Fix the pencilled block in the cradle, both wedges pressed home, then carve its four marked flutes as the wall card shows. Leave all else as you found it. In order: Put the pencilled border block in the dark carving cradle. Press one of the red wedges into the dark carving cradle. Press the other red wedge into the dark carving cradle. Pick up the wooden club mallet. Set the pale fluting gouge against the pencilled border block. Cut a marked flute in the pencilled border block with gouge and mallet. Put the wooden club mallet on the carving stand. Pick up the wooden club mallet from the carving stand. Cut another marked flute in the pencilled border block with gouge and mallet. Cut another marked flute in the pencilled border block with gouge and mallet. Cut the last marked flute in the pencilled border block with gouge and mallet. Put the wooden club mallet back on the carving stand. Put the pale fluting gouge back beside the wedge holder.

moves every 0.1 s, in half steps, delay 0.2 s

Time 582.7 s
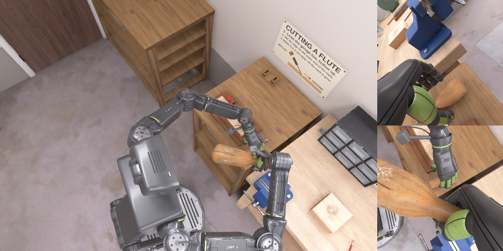C565 R564799337466589469531542585000t515546620i521551624m503545621r488546618l473555608e562767258 L571845374503600501450501586060t515490624i521416626m504416625r487416622l472413609e488790417

L502526495e509510488
L501522497e507506492
L499514498
L497506499
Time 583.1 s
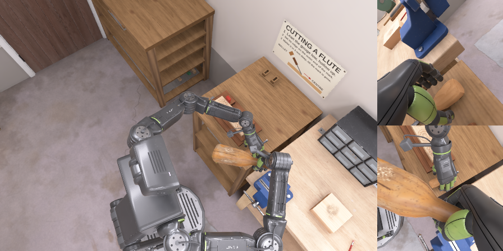C565 R564799337466589469531542585000t515546620i521551624m503545621r488546618l473555608e562767258 L572851373503600501451500587060t515490624i521416626m504416625r487416622l472413609e490793415

L497502499
hold
hold
hold
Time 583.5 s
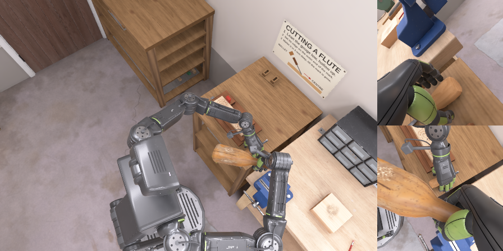C565 R564799337466589469531542585000t515546620i521551624m503545621r488546618l473555608e562767258 L572853373503600502451500587060t515490624i521416626m504416625r487416622l472413609e490793415

L496498497t501495500i500502500m500501500r500505500l500505500
L495500498t501485499i499507499m500504499r500506500l500506500
L496502500t500494500i500505500m500505500l500506500
Lt500497500i500505500m500505500r500505500l500506500
Lt500498501i500505501m500504501r500505500l500506500
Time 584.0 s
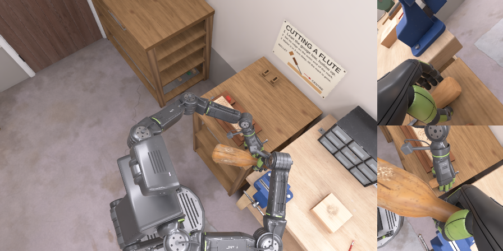C565 R564799337466589469531542585000t515546620i521551624m503545621r488546618l473555608e562767258 L572854373503600502451500587047t515481624i521421625m504419625r487420622l472419609e490794415

Lt500498500i500505500m500505500r500505500l500506500
Lt500497500i500505500m500505500r500505500l500506500
Lt500496500i500506500m500505500r500506500l500506500
Lt499500500i500501500m500505500r500506500l500505500
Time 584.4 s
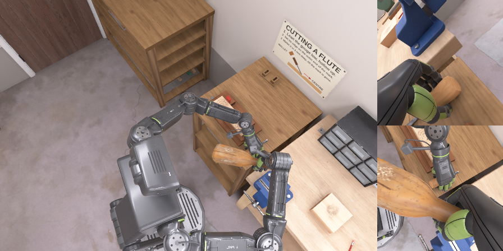C565 R564799337466589469531542585000t515546620i521551624m503545621r488546618l473555608e562767258 L572854373503600501451500587039t515480624i521426626m504425625r487426622l472427609e490794415

Lt500501500m500505500r500506500l500505500
Lm500505500r500506500l500505500
Lt501492499i500505499m500501499r500502500l501500500
Lt502476494i500513497m500504498
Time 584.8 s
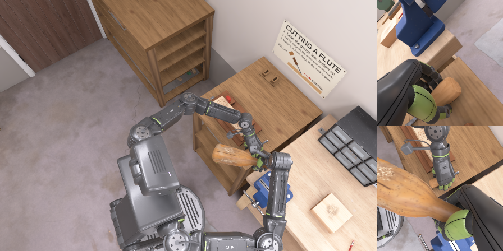C565 R564799337466589469531542585000t515546620i521551624m503545621r488546618l473555608e562767258 L572854373503600501451500587037t515481624i521427626m504430626r487434622l472433609e490794415

Lt503464488i499519495m500507497r500499500l500498500
Lt503463486i499521494m500510497r500503499
Li499522493m500511496r501508497l500501500
Li499523493
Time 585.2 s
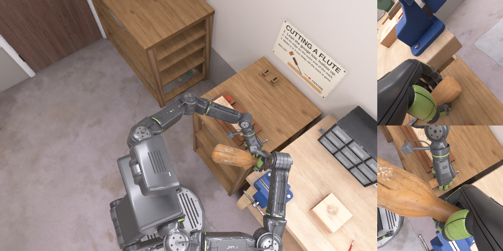C565 R564799337466589469531542585000t515546620i521551624m503545621r488546618l473555608e562767258 L572854373503600502451500587032t515477624i521428625m504430625r487434622l473433609e490794415

Lr501506498
hold
hold
R496496500 L496488497
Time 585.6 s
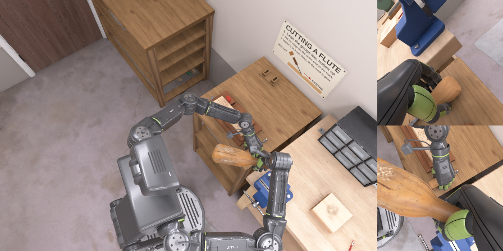C565 R564799337466589469531542585000t515546620i521551624m503545621r488546618l473555608e562767258 L572854373503600501451500587032t516476624i520428625m503431625r488436621l473434609e490794415

R494498501506500506500 L495478496
R489500506507498508500 L495464496
R488502507507498510500 L493450495
R484504509507498510500 L491436496500498500500t501464486m501511497
R485504506507500510500 L485430497498496501500
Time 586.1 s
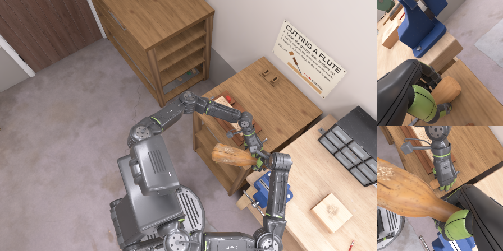C565 R563800337465589470530541586000t515546620i521551624m503545621r488546618l473555608e562768258 L571850372503600501451500587032t516476624i520428625m503431625r488436621l473434609e489792416

R487500505 L477434503495494503500e486470521
R492498502504500507500 L466440509492490507500e478472526
L454446520487484509500e462480532
L444452528484478513500e447488536
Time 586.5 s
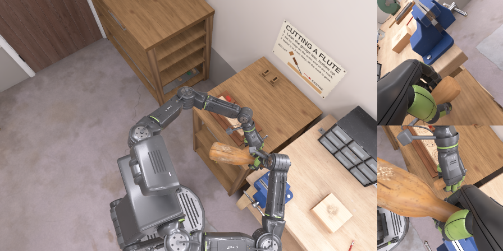C565 R561801339462588473528539588000t515546620i521551624m503545621r488546618l473555608e562771258 L568837372502600500449501586032t516477624i520428625m503431625r488436621l473434609e487786420

L441460534483476514500e444486535
L442468536483474514500t500464486
L443474542481474515500
L443478542481474515500
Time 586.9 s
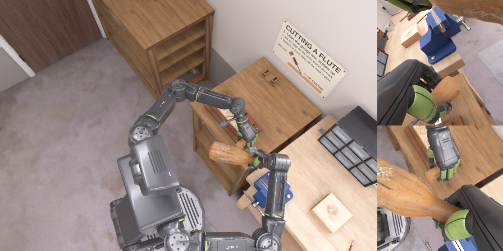C565 R560802339461588473527539588000t515546620i521551624m503545621r488546618l473555608e562771258 L558827378495599489437505577032t516477624i520428625m504431625r488436621l473434609e476782428

L446480543481474515500
L448484539483476516500
L456492533486480512500
R499494498 L461500525488482511500
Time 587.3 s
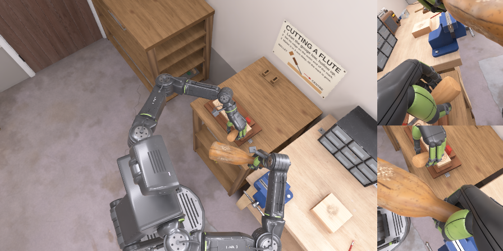C565 R560802339461588473527539588000t515546620i521551624m503545621r488546618l473555608e562771258 L546823387488596473422507562032t515477624i520429625m503431625r488435622l473434609e461781434

L471508518490488507500
L481512510496492505500
L488510504497496504500
L494506501
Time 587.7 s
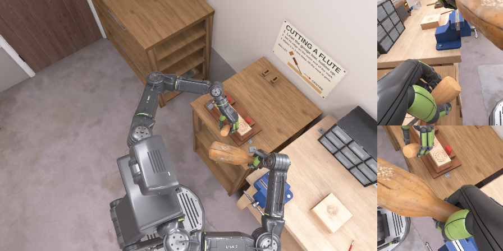C565 R560802340461588473527539588000t515546620i521551624m503545621r488546618l473555608e562771258 L537823393484591463414506551032t515477624i520429625m503431625r488435622l473434609e451781436

hold
hold
hold
hold
